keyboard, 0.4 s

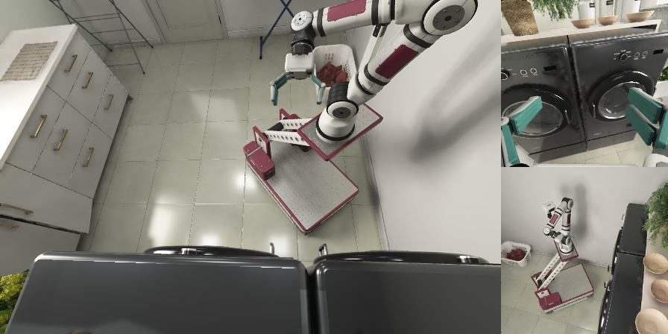R 65 556 468, -17 29 -94, -97 10 21, 120. Camera 1984, -11 90 43, 99 12 0

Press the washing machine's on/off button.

> a2 f33 s59 i12 q2 l6
